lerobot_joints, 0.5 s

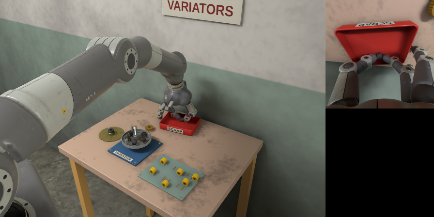R joints -32 80 -4 37 -12 53 -96, 786 415 32, 27 12 -96, -38 92 1, 16, tips 0 -21 175, 30 94 177, 0 18 178, -30 95 177. Torso joints 879. Camera 127 -366 665, 50 70 -50, 80 -59 -3
{"j1.pos": -31.5, "j2.pos": 80.1, "j3.pos": -3.7, "j4.pos": 37.3, "j5.pos": -11.8, "j6.pos": 53.0, "j7.pos": -96.1, "grip.pos": 11, "thumb_x.pos": 0.0, "thumb_y.pos": -20.9, "thumb_z.pos": 174.9, "index_x.pos": 30.3, "index_y.pos": 94.4, "index_z.pos": 176.6, "middle_x.pos": 0.0, "middle_y.pos": 18.5, "middle_z.pos": 177.7, "ring_x.pos": -30.3, "ring_y.pos": 94.7, "ring_z.pos": 176.7, "t1.pos": 879.2}

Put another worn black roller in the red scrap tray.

{"j1.pos": -31.6, "j2.pos": 78.1, "j3.pos": -3.7, "j4.pos": 39.0, "j5.pos": -12.0, "j6.pos": 53.4, "j7.pos": -96.3, "grip.pos": 15, "thumb_x.pos": 0.0, "thumb_y.pos": -24.4, "thumb_z.pos": 175.9, "index_x.pos": 30.3, "index_y.pos": 119.7, "index_z.pos": 160.5, "middle_x.pos": 0.0, "middle_y.pos": 21.5, "middle_z.pos": 177.7, "ring_x.pos": -30.3, "ring_y.pos": 120.8, "ring_z.pos": 159.8, "t1.pos": 879.3}
